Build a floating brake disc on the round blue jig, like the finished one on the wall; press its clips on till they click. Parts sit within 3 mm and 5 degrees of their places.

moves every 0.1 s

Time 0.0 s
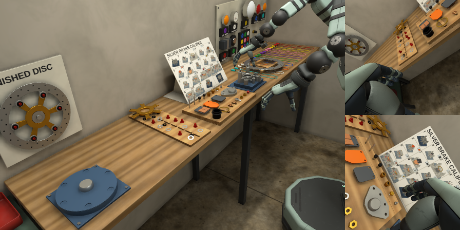C529 R581612580500600500407500537080t513490603i518589604m503590605r489590602e661533596 L581610459499600500593501462080t513510603i518411604m503411605r489410602e635518482

R501499500 L501499500
B501502499
B502506497
R501500500 L501500500 B505512494
B508518491
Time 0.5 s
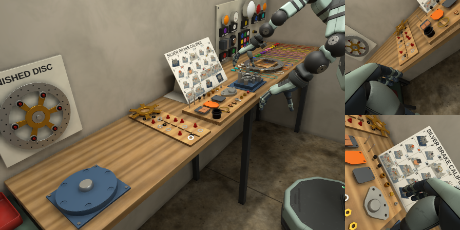C529 R579612580500600500408500538080t513490603i518589604m503590605r489590602e660533594 L578610458499600500592501461080t513510603i518411604m503411605r489410602e633518480

B510524488
B512529486
B515535483
B517539481
B519544479
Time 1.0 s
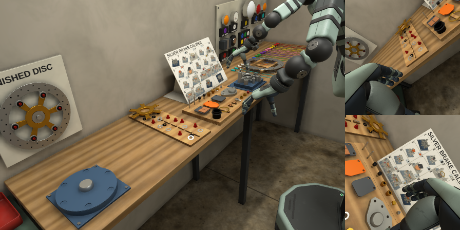C529 R569612573500600500410501544080t513490603i518589604m503590605r489590602e651533584 L560610452499600500589501455080t513510603i518411604m503411605r489410602e618519472

B521548477
B523552474
B524554472
B525557471
B526560471
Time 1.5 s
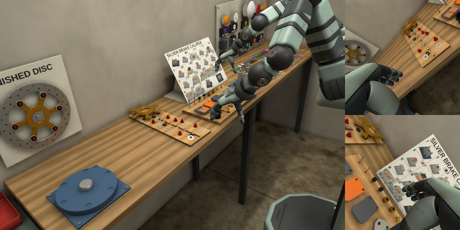C529 R551612564500600500415501553080t513490603i518589604m503590605r489590602e635533567 L529610445499600500584501446080t513510603i518411604m503411605r489410602e590519459

B527562470
B528563469
B528563468
B528563468
B528563469
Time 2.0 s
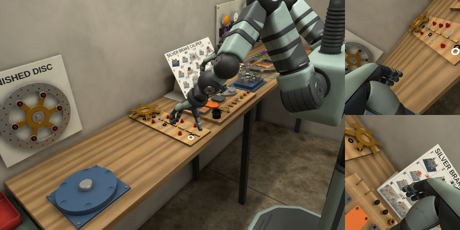C529 R530612557500600500422501563080t513490603i518589604m503590605r489590602e614533550 L494611441500600500577501436080t513510603i518411604m503411605r489410602e556518447

B528562470
B527560470
B525558471
B524556472
B523553474
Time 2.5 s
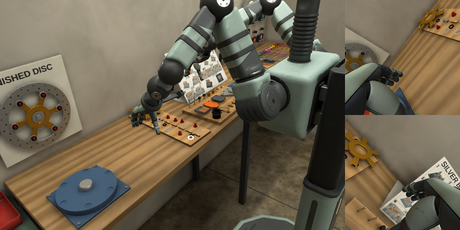C529 R510612552500600500430501571080t513490603i518589604m503590605r489590602e592533535 L460611441500600500569501428080t513510603i518411604m503411605r489410602e523518440

B522549476
B520545478
B518541480
B515536482
B513530484
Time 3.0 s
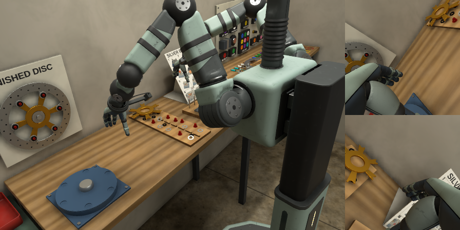C529 R495613550501600500436501577080t513490603i518589604m503590605r489590602e575533527 L437611443500600500564500423080t513510603i518411604m503411605r489410602e498518438

B511525487
B508520490
B505514493
B503508496
hold
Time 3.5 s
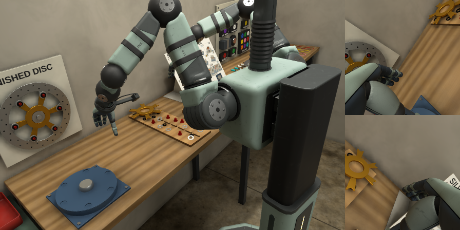C529 R490612550500600500438501579080t513490603i518589604m503590605r489590602e568533523 L429611444500600501561501421080t513510603i518411604m503411605r489410602e488518437

hold
hold
hold
Li501500500r500511501
Lm501500500r500539494
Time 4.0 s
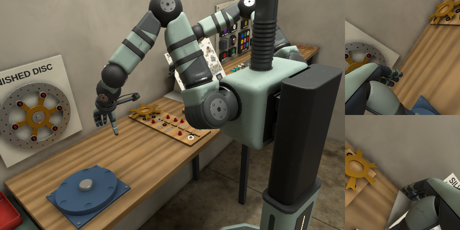C529 R490612550500600500438501579080t513490603i518589604m503590605r489590602e567533523 L429611444500600500561501421080t513510603i518411604m503411605r489416603e488518437

Li502500500m502500500r501552474
Lr502542458
Lr502520460
hold
hold
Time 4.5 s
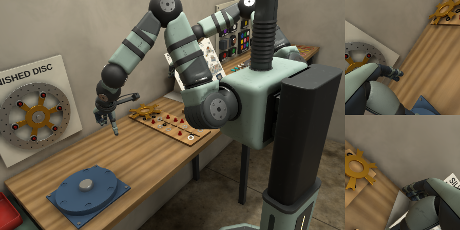C529 R490612550500600500438501579080t513490603i518589604m503590605r489590602e567533523 L429610444500600500561501421080t513511603i520411604m505411605r492467557e488518437

R513498503500505500500 L508503505500503500500t500499500i500503501m500501500r500500497
R527497507500511500500 L516507512500507500500t500496501i500507501m500504500
R536496510500514500500 L525511520500510500500t500493501i500510501m500508500
R541496511500516500500 L532515526500513500500t500491501i500511500m500510500
R542496512500517500500 L536518529500515500500t500489501i500510500m500511500
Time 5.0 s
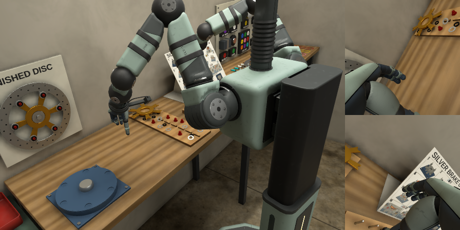C529 R504611553500600500455500589080t513490603i518589604m503590605r489590602e575530524 L439616452500600500549500413071t513504604i520422606m505418605r492466555e490519441

R541496512500517500500 L537519531500516500500t500489500i500510500m500511500
R541496511500516500500 L537520531500517500500t500489500i500511500m500511500e504511523
R541496511500516500500 L537520531500517500500t500490500i500511500m500511500e505513525
R541496511500517500500 L538520531500516500500t500489500i500504500m500511500e506512523
R542495511500517500500 L538519530500516500500t500491500i500504500m500505500e504507514
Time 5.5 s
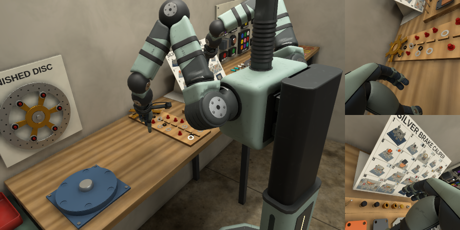C529 R529609560500600500489500599080t513490603i518589604m503590605r489590602e587527524 L462628471500600500516500401037t513486605i520436606m505436605r492466555e493525452

R541495511500517499500 L538519530500517499500t500497500i500503500m500505500e499503504
R540496510500516499500 L537520530500517499500t500497500e495503501
R538496510500515500500 L536520530501516500500t501490498i500506499m500506499r500500499e493505503
R535496509500515500500 L536519531501516500500t500499500i500501500m500501500r500499500e492508507
R527497507500512499500 L534520528500516500500t500501500i500499500r500500501e495512514
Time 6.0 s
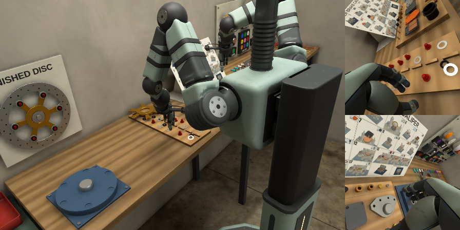C529 R550607566500600500518500598080t513490603i518589604m503590605r489590602e598526523 L483639488500600500485500401026t513479604i520441605m505441605r492466555e492527455

R519498505500508499500e504495494 L529521524500514500500r500500501e492515515
R510499502500504500500e501495493 L519520516500510500500t500501500m500499500e489516513
L510516508501505500500
L505509502501502499500
hold
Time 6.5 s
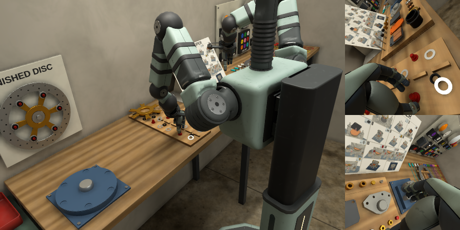C529 R553607567500600500523500597080t513490603i518589604m503590605r489590602e600524521 L490648495500600500472500404030t513482604i520439605m505440605r492466556e488534462

L500499499500500500500
L500499499
hold
R500499499
R500498498
L499499497
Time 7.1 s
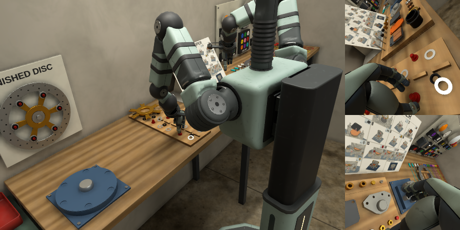C529 R553606567500600500523500597080t513490603i518589604m503590605r489590602e600524521 L490648495500600500472500404030t513482604i520439605m505440605r492466556e488534462

hold
hold
hold
L499504502
L498509505
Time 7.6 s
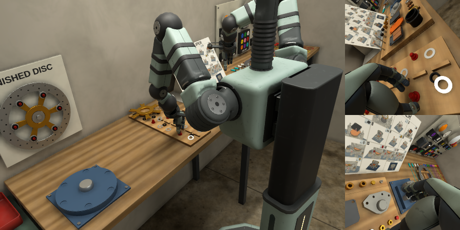C529 R553606567500600500523500597080t513490603i518589604m503590605r489590602e600524521 L490649495500600500472500404030t513482604i520439605m505440605r492466556e488535462

L498510504
L499509501
R500499498 L500505499
hold
hold
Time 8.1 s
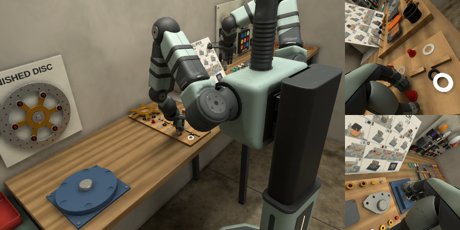C529 R553606566500600500523500597080t513490603i518589604m503590605r489590602e600524521 L490652496500600500472500404030t513482604i520439605m505440605r492466556e486538464

hold
Lt500498500i500502500m500502500
Lt500495500i500505500m500505500
Li500505500
Lt500495500i500505500m500505500
Lt500496500i500505500m500505500
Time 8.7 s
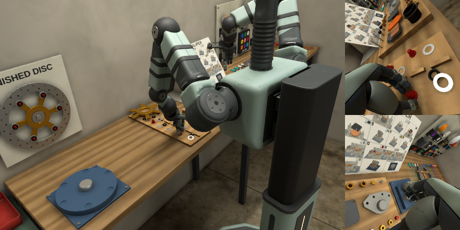C529 R553606567500600500523500597080t513490603i518589604m503590605r489590602e600524521 L490652496500600500472500404019t513476604i520445605m505445605r492466556e486538464

Lt500496500i500505500m500505500
Lt500496500i500505500m500505500
Lt499496500i500506500m500505500
Lt499496500i500506500m500505500
Lt500496500i500506500m500505500
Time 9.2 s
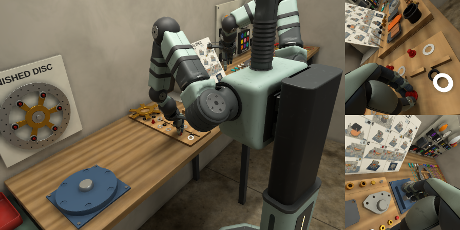C529 R553606567500600500523500597080t513490603i518589604m503590605r489590602e600524521 L490652496500600500472500404007t512472605i520452606m505452606r492466556e486538464

Lt500499500i500503500m500501500
Lt501495499i499502499m500501499r500500498
Lt500495498
Lt500493498i499504499m500504499r500500497
L500499499
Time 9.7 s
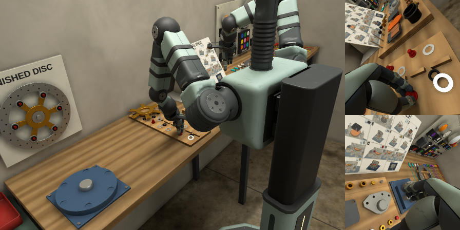C529 R553606566500600500523500597080t513490603i518589604m503590605r489590602e600524521 L490652496500600500472500404005t513471604i520453606m505453606r492466553e486538464

L500496499r500500498
L500492498m500504498r500499498
L500485498
L498480497500499500500
L490479489500494500500
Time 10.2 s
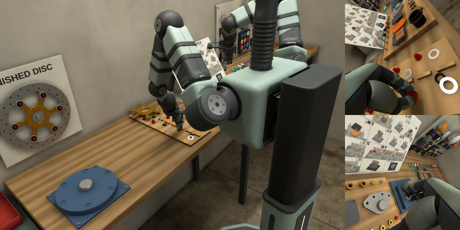C529 R553606567500600500523500597080t513490603i518589604m503590605r489590602e600524521 L489645495500600500474500403004t512471605i520454606m506453606r492465551e489533461

L480481480500487500500
L472488472500484500500
L467496467500483500500
L466499466500482500500
L466500466500482501500t502494498e480499481
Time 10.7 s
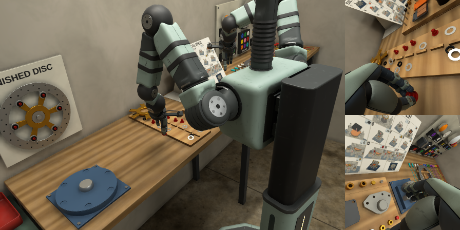C529 R553606566500600500523500597080t513490603i518589604m503590605r489590602e600524521 L471641480500600500506500400004t512471605i520454606m506453606r492465551e481527448

L467500466500483501500e481500480
L468499467500483500500
L468499467500482500500
L467500466500482500500
L466500467500483500500
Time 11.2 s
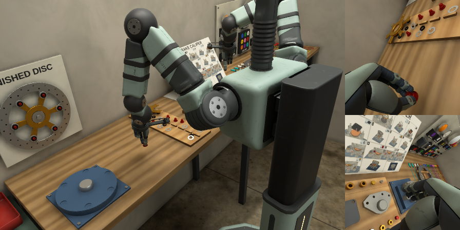C529 R553606566500600500523500597080t513490603i518589604m503590605r489590602e600524521 L452641462501600500538500408004t513471604i520454606m506453606r492465551e470527435

L467499467499483501500
L467499467499482501500
L467499467500482501500
L467499467500483500500
L468500467500483500500
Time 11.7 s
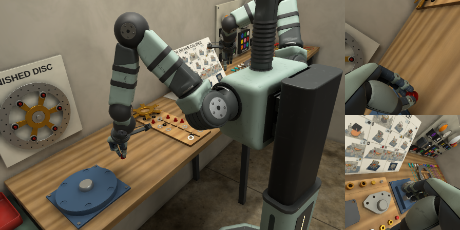C529 R553606566500600500523500597080t513490603i518589604m503590605r489590602e600524521 L433641444501600500567500425004t513471604i520454606m506453606r492465551e465528425

L470503469500483501500
L473506472499485501500
L481510480499489500500
L490512489500493500500
L497508495
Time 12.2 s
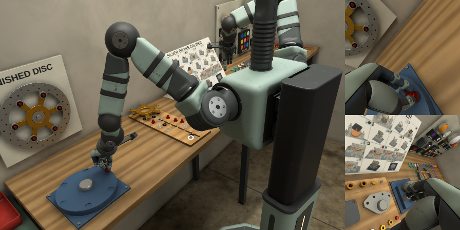C529 R553606566500600500523500597080t513490603i518589604m503590605r489590602e600524521 L421646433501600500581500441004t513471604i520454606m506453606r492465551e459533421

hold
hold
Lt501495499
L501499500
hold
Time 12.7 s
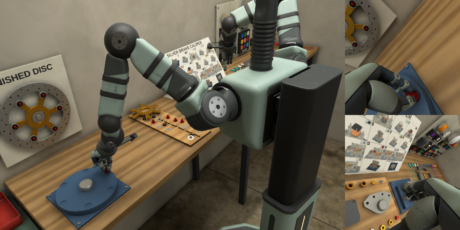C529 R553606566500600500523500597080t513490603i518589604m503590605r489590602e600524521 L421646433500600500581500441005t513471605i520454606m506453606r492465551e458533421

L501499500
L502499501
hold
L501499500
hold
hold
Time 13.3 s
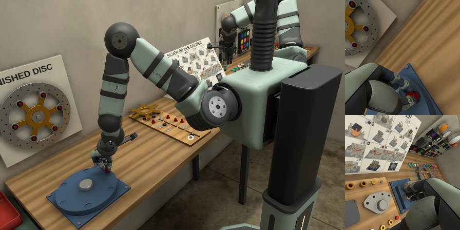C529 R553606566500600500523500597080t513490603i518589604m503590605r489590602e599524521 L421646434500600500581500441005t513471605i520454606m506453606r492465551e459533422

L501502499503500503500
L500504499505500505500
R501499499 L500505498503500504500
L501505498501500502500
L501503500
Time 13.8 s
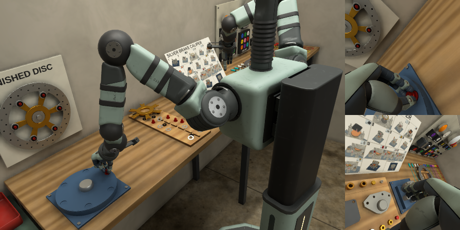C529 R553606566500600500523500597080t513490603i518589604m503590605r489590602e600524521 L421648433495600505581507442005t513471605i520454606m506453606r492465551e455536417

hold
hold
hold
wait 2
Lt500497499i500502499m500502499
Lt499500500i500501500m500501500
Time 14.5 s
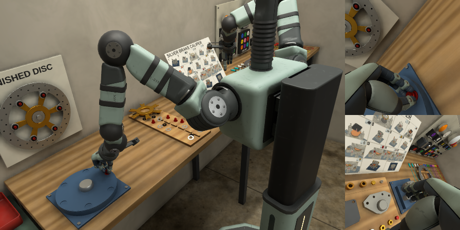C529 R553606566500600500523500597080t513490603i518589604m503590605r489590602e599524521 L421649434495600505581507441005t513471605i520454606m506453605r492465551e455537416

Lt500501500i500499500m500499500
hold
Lt500501500i499498500m500498500
L501499499t500501500m500498500
Lt500505500i500494500m500494500
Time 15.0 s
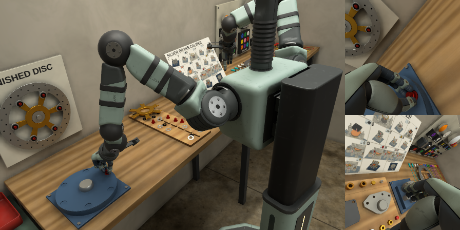C529 R553606566500600500523500597080t513490603i518589604m503590605r489590602e600524521 L421649434495600505581507441008t513473605i520452606m506452606r492465551e455537416

Lt500508500i500488499m500492500r500501502
Lt500510500i500487499m500489500r500501503
Li500491499r500501503
Lt500503500r500500502
Lr500500502
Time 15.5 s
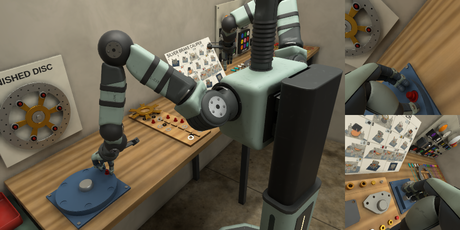C529 R553606566500600500523500597080t513490603i518589604m503590605r489590602e600524521 L421648434495600505581507441031t513483605i520439605m506440606r492466554e455537416

Lt500499500
hold
L502495501
L503486503500501500500
L507483511500503500500
L514487526500506500500
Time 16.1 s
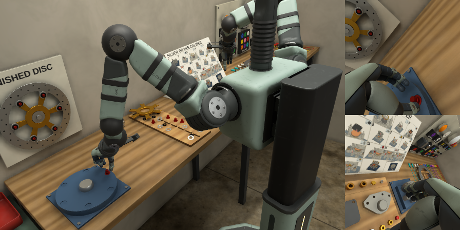C529 R553606566500600500523500597080t513490603i518589604m503590605r489590602e600524521 L422644436495600505580507440030t513482605i520439605m506439606r492466556e459533418

L520493538499509500500e512493531
L523497543499511499500e512496536
L525499544499511499500
L526500544499511500500
L526500544500511500500
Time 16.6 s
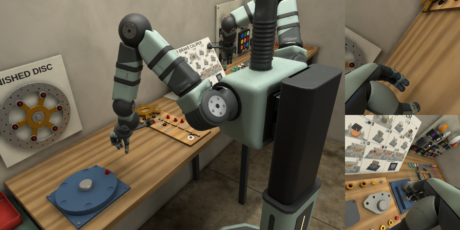C529 R553606567500600500523500597080t513490603i518589604m503590605r489590602e599524521 L435642459497600503566505425030t513482605i520439605m506439606r492466556e467530436

L527499543500511499500
L527499543499511499500
L527500543499511500500
L528500542500511500500
L528499541500511500500
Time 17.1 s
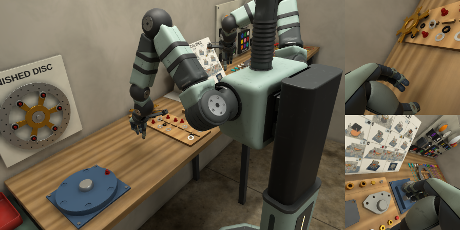C529 R553606567500600500523500597080t513490603i518589604m503590605r489590602e599524521 L451642483498600503549503413030t513482605i520439605m506439606r492466556e482530453

L528499541499511500500
L529500541499512499500e517502512
L530500541500512499500e503501502
L530499540500511500500e499501501
L530499539500511500500e502504506
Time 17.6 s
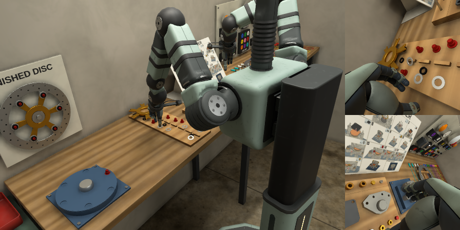C529 R553606567500600500523500597080t513490603i518589604m503590605r489590602e600524521 L468642506499600501529501404030t513482605i520439605m506439606r492466556e490531459

L531500539500511499500e502507509
L531502538499510499500e500510511
L528504534499510500500e496513511
L522508525500508500500e493515511
L513513514500505500500e494516512
